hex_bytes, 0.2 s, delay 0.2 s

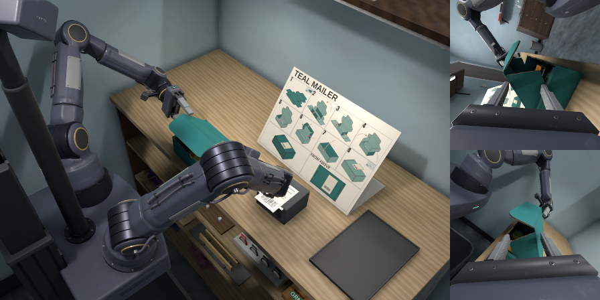R -18 903 882, -70 23 67, 40 -65 64, 64. L -136 924 1073, 57 21 -80, -29 96 5, 67. Base. Camera 1043, 0 71 71, 100 1 0

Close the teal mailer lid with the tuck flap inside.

87A8367E58768E5BC46B07FB801801800800800612800800800
